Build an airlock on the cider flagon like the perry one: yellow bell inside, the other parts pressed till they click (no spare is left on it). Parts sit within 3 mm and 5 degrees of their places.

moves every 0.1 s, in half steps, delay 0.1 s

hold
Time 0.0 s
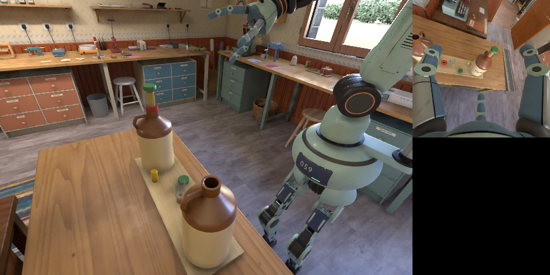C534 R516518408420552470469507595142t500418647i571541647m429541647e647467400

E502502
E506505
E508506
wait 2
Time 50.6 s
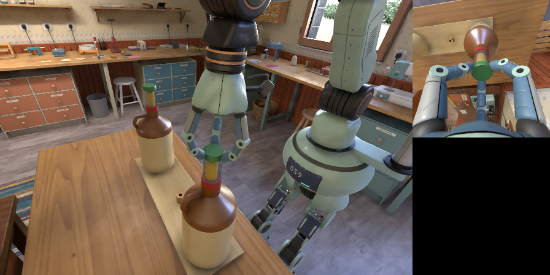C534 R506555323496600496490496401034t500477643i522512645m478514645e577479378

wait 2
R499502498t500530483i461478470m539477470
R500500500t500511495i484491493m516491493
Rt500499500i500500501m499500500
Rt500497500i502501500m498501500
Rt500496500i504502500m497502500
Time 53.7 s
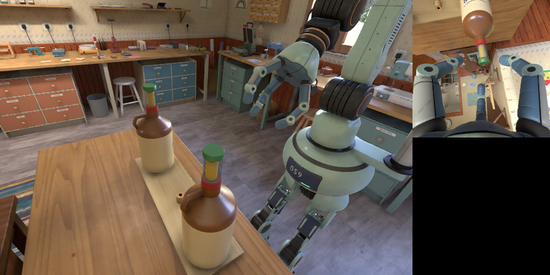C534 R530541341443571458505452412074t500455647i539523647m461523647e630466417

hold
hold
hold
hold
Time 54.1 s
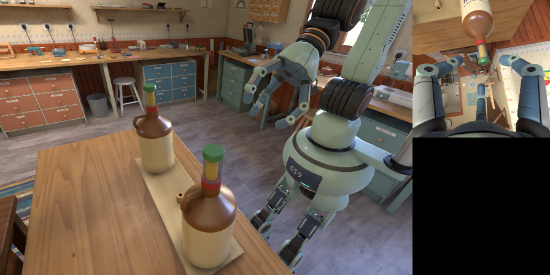C534 R530541341443571458505452412074t500455647i539523647m461523647e630466417

done
